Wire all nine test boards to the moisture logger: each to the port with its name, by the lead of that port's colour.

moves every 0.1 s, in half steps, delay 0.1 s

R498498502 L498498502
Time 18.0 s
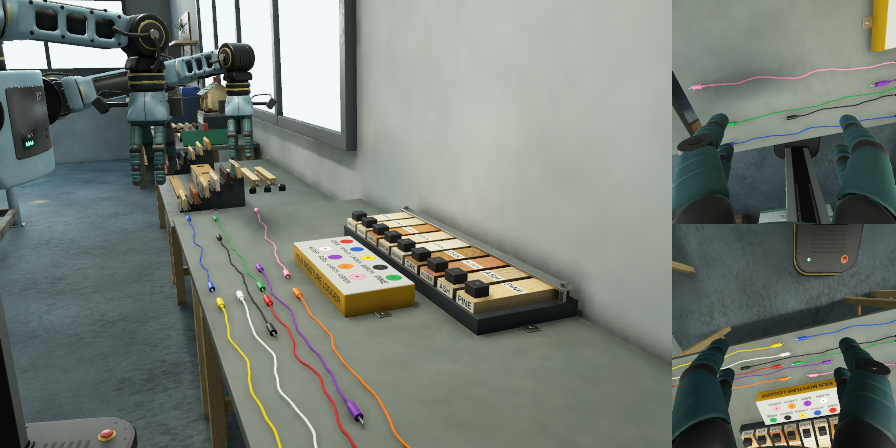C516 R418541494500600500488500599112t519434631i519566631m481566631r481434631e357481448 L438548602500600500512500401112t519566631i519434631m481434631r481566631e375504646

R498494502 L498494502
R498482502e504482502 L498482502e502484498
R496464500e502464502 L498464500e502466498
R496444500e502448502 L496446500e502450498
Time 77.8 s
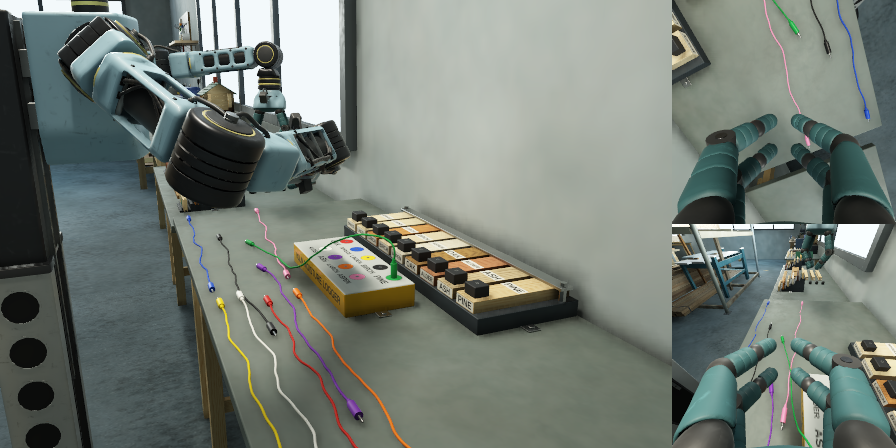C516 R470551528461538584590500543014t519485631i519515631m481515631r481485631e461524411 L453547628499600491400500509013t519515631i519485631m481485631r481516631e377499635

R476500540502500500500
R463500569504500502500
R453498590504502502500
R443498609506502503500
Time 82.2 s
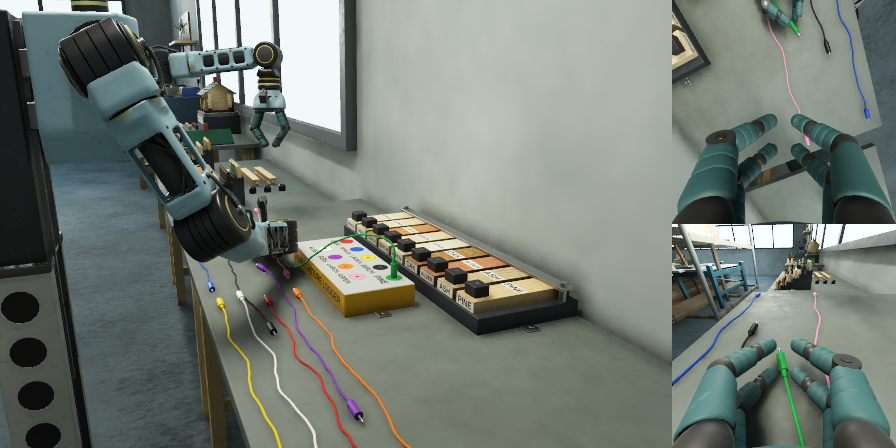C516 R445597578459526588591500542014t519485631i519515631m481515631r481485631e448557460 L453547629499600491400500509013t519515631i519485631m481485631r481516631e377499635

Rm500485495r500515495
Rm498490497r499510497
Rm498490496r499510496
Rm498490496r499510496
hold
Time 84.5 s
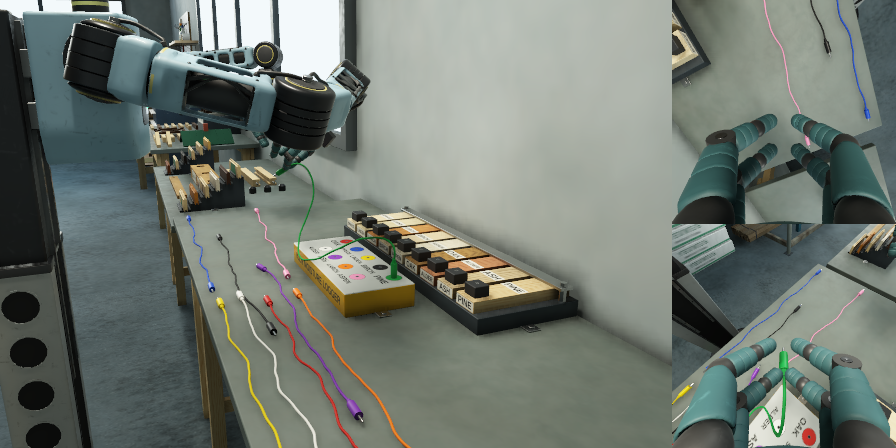C516 R471545552439573531545499589014t519485631i519515631m481508630r481491630e482515461 L453547629499600491400500509013t519515631i519485631m481485631r481516631e377499635

R597478389486444456500
R595484386488444457500
R597492387492444455500
R597496385496444455500
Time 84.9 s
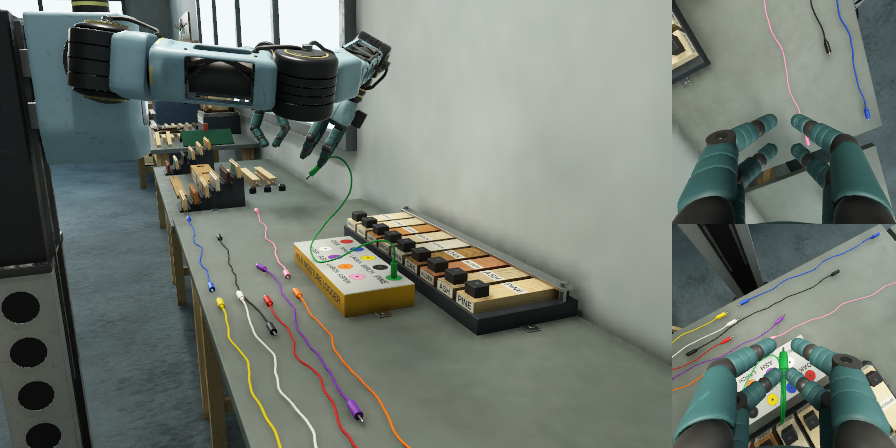C516 R488542533454589508514499599014t519485631i519515631m481508630r481491630e484505459 L453547629499600491400500509013t519515631i519485631m481485631r481516631e377499635

R599502383500444456500e500470436
R600506379502444456500
R604508377506444454500
R606510373510444457500
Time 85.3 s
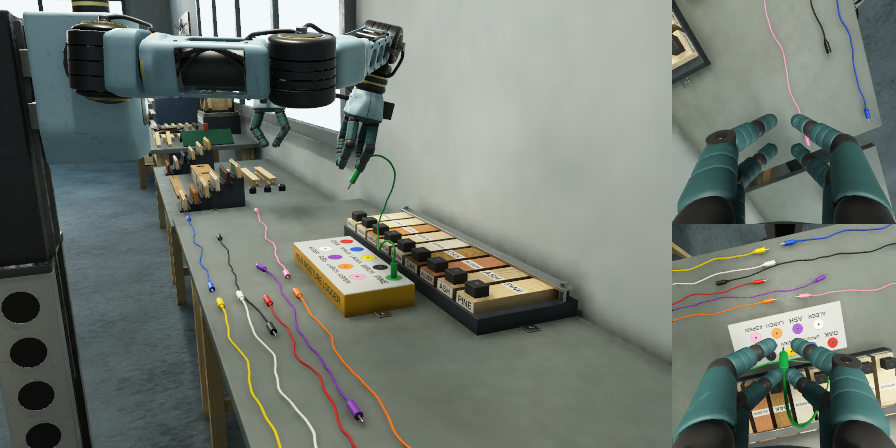C516 R505543513478598497482499598014t519485631i519515631m481508630r481491630e484500448 L453547629499600491400500509013t519515631i519485631m481485631r481516631e377499635

R611514372514444457500
R611518372516446459500
R613522372518448461500e459504404
R612528374519452466500
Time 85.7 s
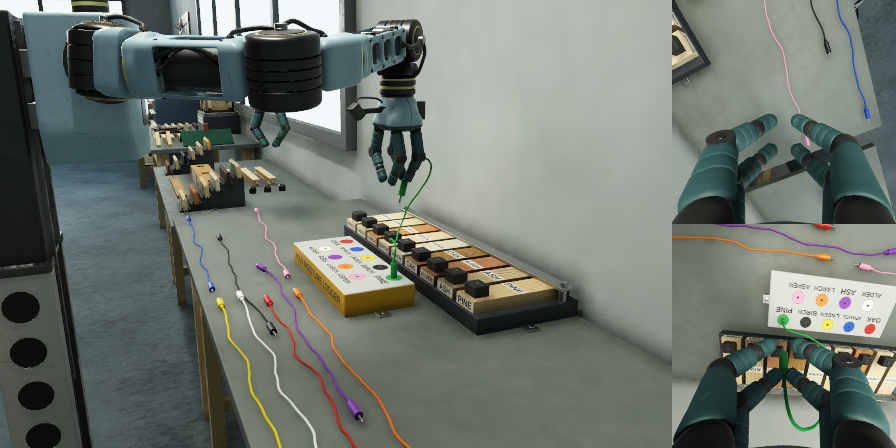C516 R525546492503600503452498587014t519485631i519515631m481508630r481491630e480500430 L453547629499600491400500509013t519515631i519485631m481485631r481516631e377499635

R612538376521454468500
R605552383521458472500
R585572406518464476500
R559588433516472481500
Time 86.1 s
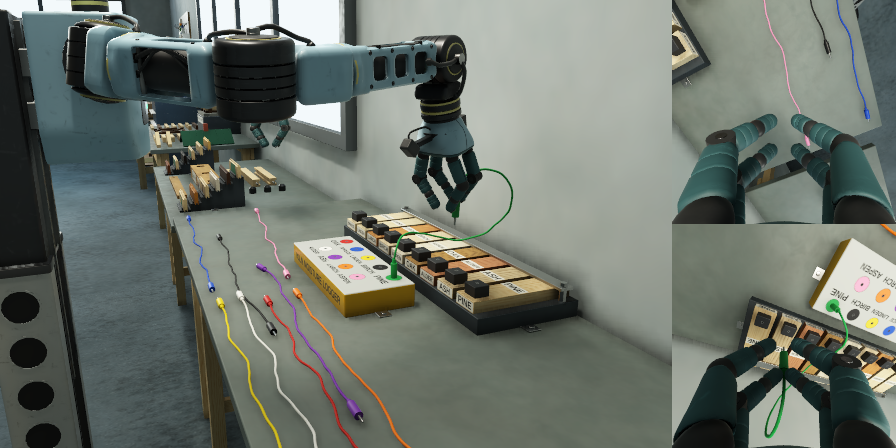C516 R544552473517597518430499572014t519485631i519515631m481508630r481491630e473502417 L453547628499600491400500509013t519515631i519485631m481485631r481516631e377499635

R532588461
R512576481
R503556494500498496500
R498538498
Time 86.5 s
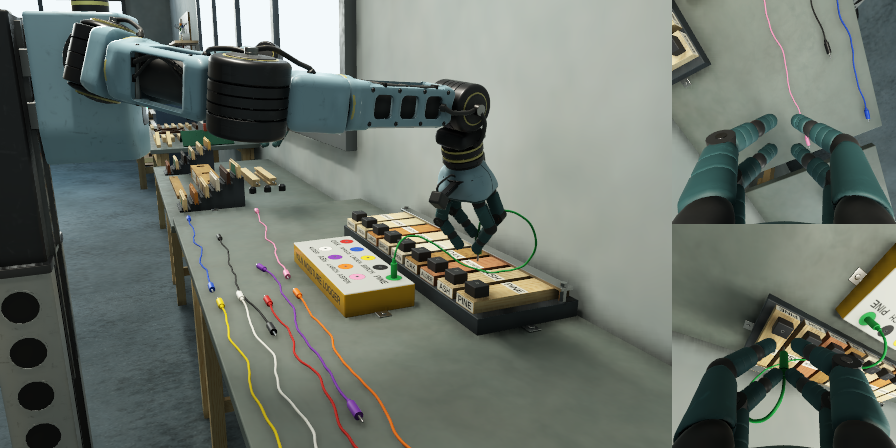C516 R550567466520595525424499565014t519485631i519515631m481508630r481491630e471507416 L453547628499600491400500509013t519515631i519485631m481485631r481516631e377499635

R498522500
R496512500
hold
R498502500
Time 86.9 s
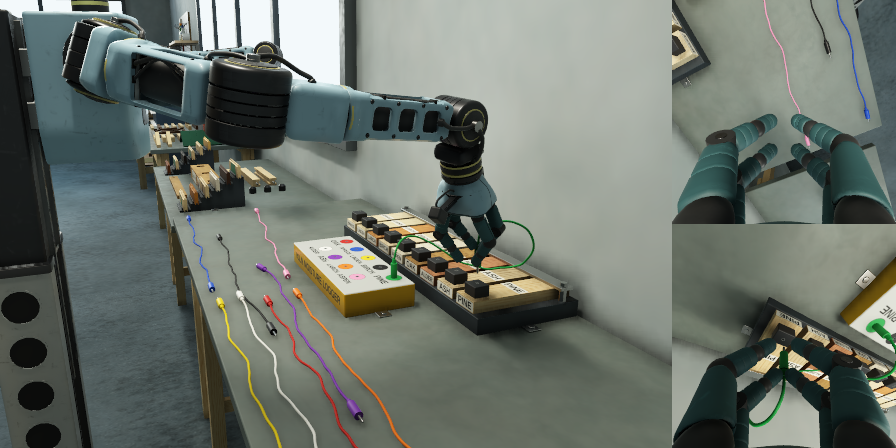C516 R550571466521594525424500564014t519485631i519515631m481508630r481491630e471509416 L453547628499600491400500509013t519515631i519485631m481485631r481516631e377499635

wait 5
R496498500
hold
hold
hold
R498508498
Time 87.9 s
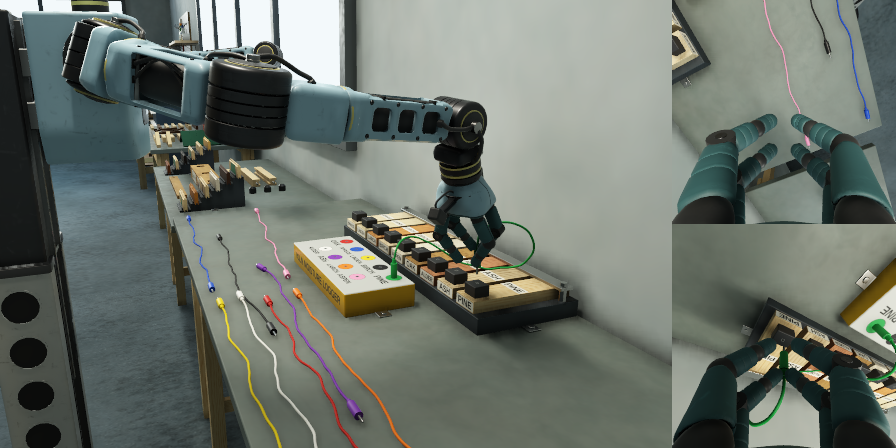C516 R549571466521594525424500564014t519485631i519515631m481508630r481491630e471509416 L453547628499600491400500509013t519515631i519485631m481485631r481516631e377499635

R498518498
R498520498
R498516498
R498510498
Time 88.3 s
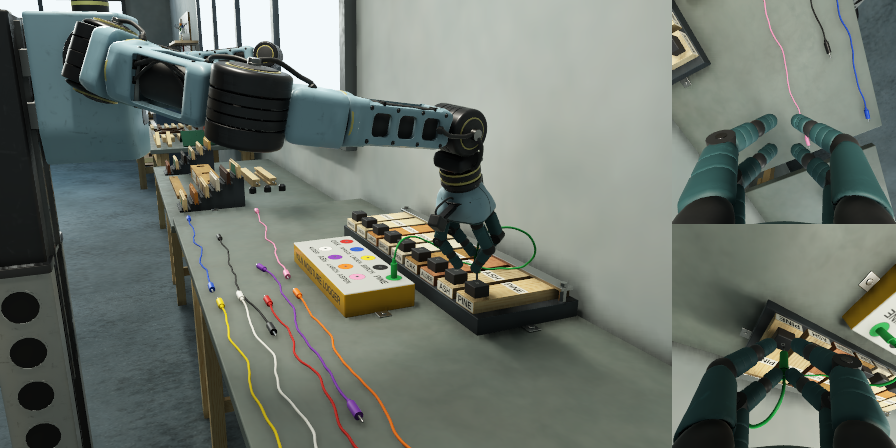C516 R550574466521594525424500564014t519485631i519515631m481508630r481491630e471510416 L453547628499600491400500509013t519515631i519485631m481485631r481516631e377499635

R498508500
R498508500
R498506500
R498504500
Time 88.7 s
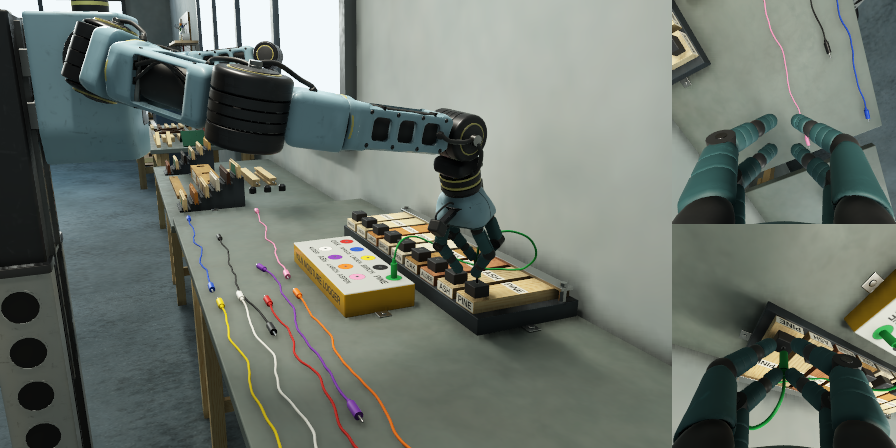C516 R550575466521594525424500564014t519485631i519515631m481508630r481491630e471510416 L453547628499600491400500509013t519515631i519485631m481485631r481516631e377499635

hold
hold
R500506500
R500508502
R500512502e503498506
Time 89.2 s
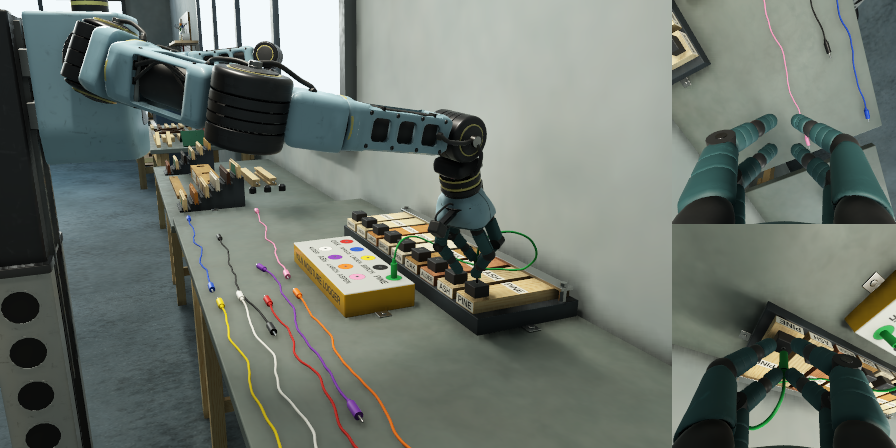C516 R550575466522594525424500564014t519485631i519515631m481508630r481491630e471511417 L453547628499600491400500509013t519515631i519485631m481485631r481516631e377499635

R498516500
R498520500
R500520498
R498522498
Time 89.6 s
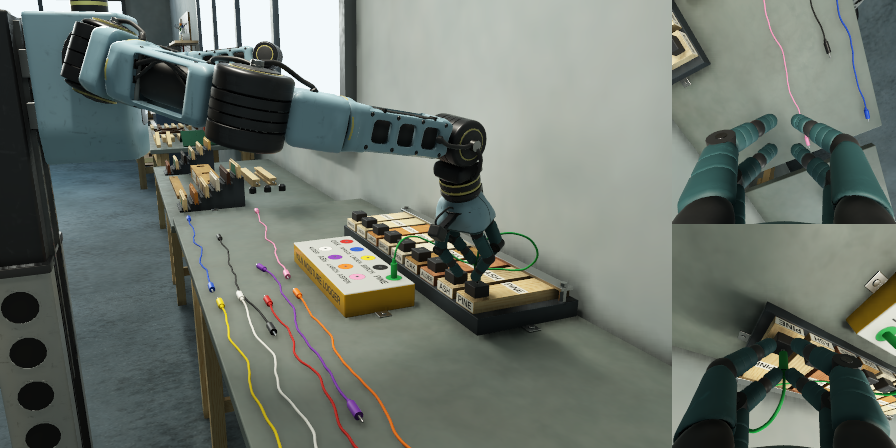C516 R550577467522594526424500564014t519485631i519515631m481508630r481491630e471510417 L453547629499600491400500509013t519515631i519485631m481485631r481516631e377499635

R498524498
R498528498
R498532498r500509497
hold
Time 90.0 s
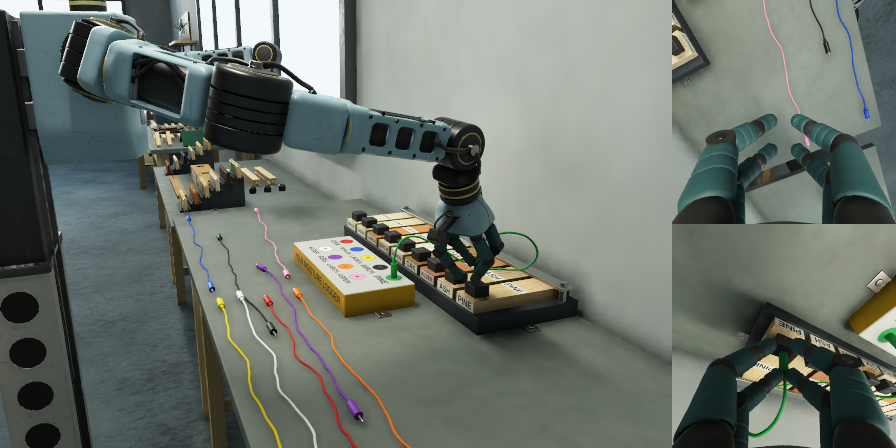C516 R550578467523594526424501565014t519485631i519515631m481509630r481492629e471511417 L452547629499600491400500509013t519515631i519485631m481485631r481516631e377499635

hold
R498514500
R498506500
R498498500
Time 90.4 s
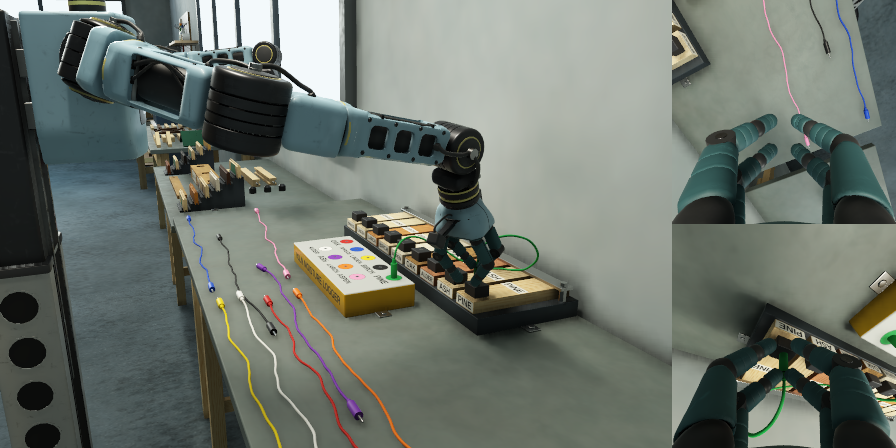C516 R550579466523594526424501565014t519485631i519515631m481508629r481491629e471512417 L452547629499600491400500509013t519515631i519485631m481485631r481516631e377499635

R498492500
R498490500
R498490500
hold
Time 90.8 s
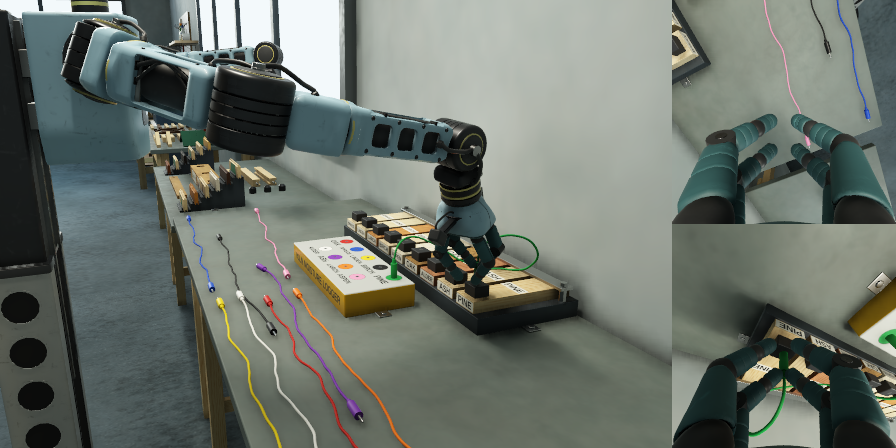C516 R550578466522594525424500565014t519485631i519515631m481509630r481491630e471511417 L453547628499600491400500509013t519515631i519485631m481485631r481516631e377499635

hold
hold
hold
Rm500507501r500493500
R498494500m500509501r500492501
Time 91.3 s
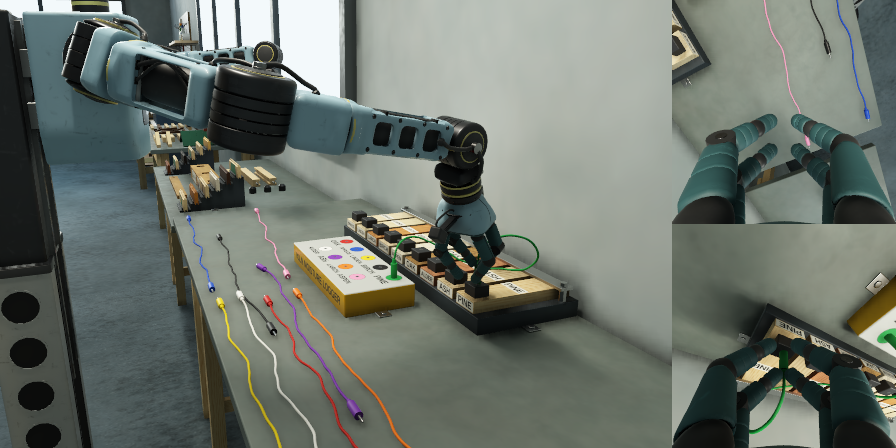C516 R550578466521594525424500564014t519485631i519515631m481508630r481491631e471511417 L453547628499600491400500509013t519515631i519485631m481485631r481516631e377499635

R498484500m500510501r500491501
R498472500m500505501r500496501
R498446500m500501500r500499500
R496422500m500498500r500501500
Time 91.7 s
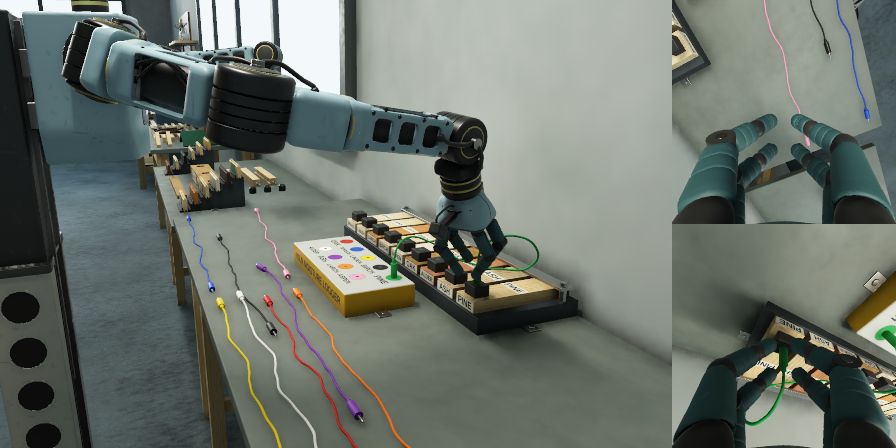C516 R550575466521594525424500564014t519485631i519515631m481517631r481483631e471510417 L453547628499600491400500509013t519515631i519485631m481485631r481516631e377499635

R488404503495510506500
R475398510489522511500
R452408522482538520500r500501500
R429424533477548526500e518466520
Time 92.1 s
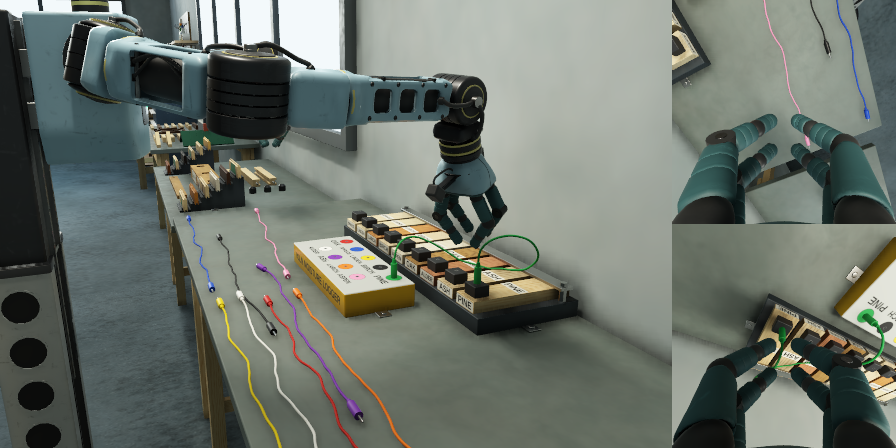C516 R548561467520595522427500568014t519485631i519515631m481515631r481484631e471506415 L453547628499600491400500509013t519515631i519485631m481485631r481516631e377499635

R414444540477556532500
R410460542477558534500
R410472540480558536500
R414478540484556539500
